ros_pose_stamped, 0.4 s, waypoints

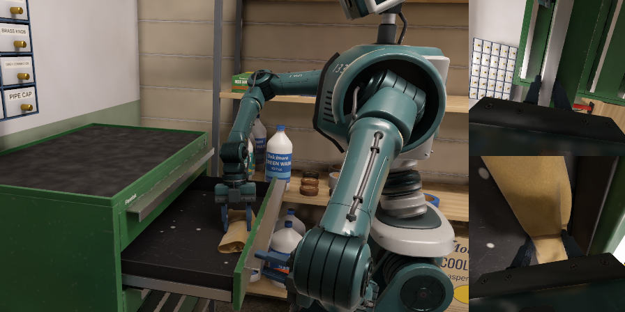R 348 -79 779, -12 17 -98, -99 -10 10, 54. L 253 169 823, 94 -34 0, 0 0 -100, 24. Base. Camera 182 932 1265, 17 -95 -26, -98 -19 3
right_pose: {position: {x: 0.3480, y: -0.0791, z: 0.7791}, orientation: {x: -0.734, y: 0.671, z: 0.101, w: 0.021}}
right_gripper: {position: 0.0535}
left_pose: {position: {x: 0.2532, y: 0.1691, z: 0.8226}, orientation: {x: -0.405, y: 0.579, z: -0.580, w: 0.406}}
left_gripper: {position: 0.0238}
base: {forward: 0.0000, left: 0.0000, turn_left: 0.000}

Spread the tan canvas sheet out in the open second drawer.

right_pose: {position: {x: 0.3534, y: -0.0799, z: 0.7951}, orientation: {x: -0.730, y: 0.677, z: 0.088, w: 0.032}}
right_gripper: {position: 0.0443}
left_pose: {position: {x: 0.2532, y: 0.1691, z: 0.8226}, orientation: {x: -0.405, y: 0.579, z: -0.580, w: 0.405}}
left_gripper: {position: 0.0000}
base: {forward: 0.0001, left: 0.0000, turn_left: 0.000}
